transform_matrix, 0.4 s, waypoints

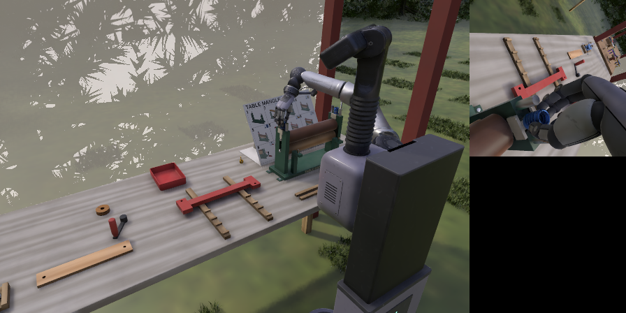R 540 -144 252, 7 1 -100, -31 95 -1, 15, tips 12 27 104, 18 54 105, 4 54 105, -11 49 102. Base. Camera -456 660 771, 77 -43 -47, -51 -86 -3
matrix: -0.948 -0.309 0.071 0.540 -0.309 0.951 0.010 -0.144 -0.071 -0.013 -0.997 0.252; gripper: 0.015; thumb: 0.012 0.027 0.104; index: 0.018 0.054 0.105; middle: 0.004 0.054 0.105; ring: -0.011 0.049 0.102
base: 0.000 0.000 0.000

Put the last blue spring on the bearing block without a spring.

gripper: 0.020; thumb: 0.013 0.023 0.104; index: 0.018 0.057 0.105; middle: 0.004 0.057 0.105; ring: -0.011 0.053 0.102
